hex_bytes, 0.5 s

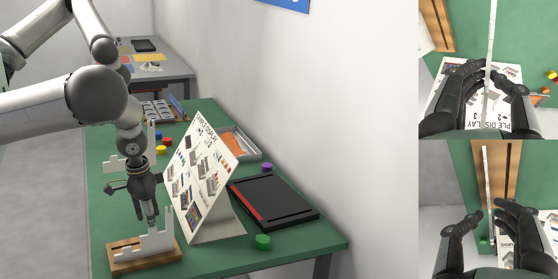R -157 647 874, 12 99 5, -34 -1 94, 18, tips 0 -18 143, 23 19 146, 0 18 146, -23 18 146. L -231 553 1118, 14 99 4, -33 0 94, 2, tips 0 10 144, 23 -10 146, 0 -10 146, -23 -10 146. Base. Camera 1617, 0 43 90, 100 -1 0

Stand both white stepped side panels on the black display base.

81080EA0579E7F77EFD798007CE82180080D80E80080080E80080D80E800800800800800800FFF800800800800800800800800800800800800800800800
